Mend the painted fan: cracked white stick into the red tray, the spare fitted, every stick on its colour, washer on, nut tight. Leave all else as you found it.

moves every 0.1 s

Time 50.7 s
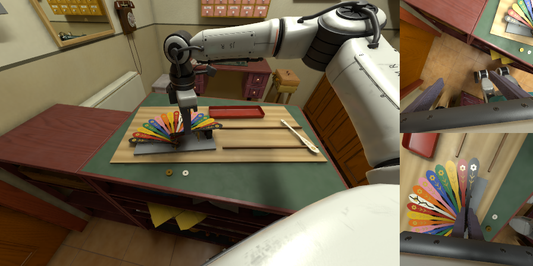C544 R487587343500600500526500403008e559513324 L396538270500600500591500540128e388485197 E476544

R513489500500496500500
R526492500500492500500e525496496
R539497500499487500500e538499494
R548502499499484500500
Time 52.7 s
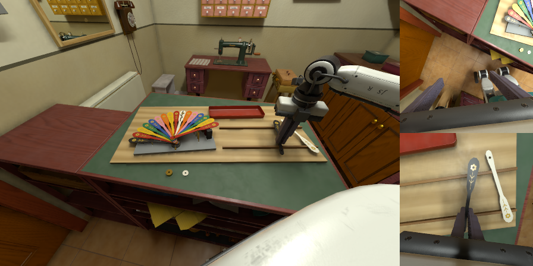C544 R576601342500600500596500473008e625538285 L396538270500600500591500540128e388485197 E476544

hold
hold
hold
R500500500500500501510
hold
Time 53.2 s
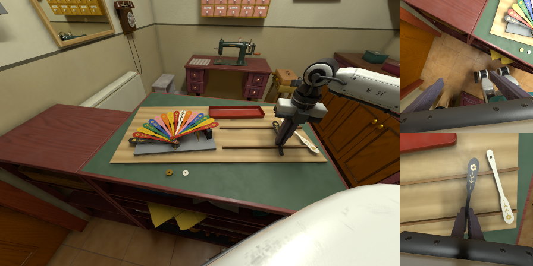C544 R576602342500600500597500474008e625538285 L396538270500600500591500540128e388485197 E476544

hold
hold
hold
hold
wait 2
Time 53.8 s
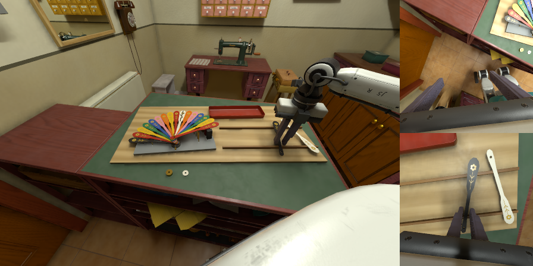C544 R576602342500600500596500474018e625538285 L396538270500600500591500540128e388485197 E476544

R499496500
R498491500500501500500
R488487501500504500500
R475486501500507500500
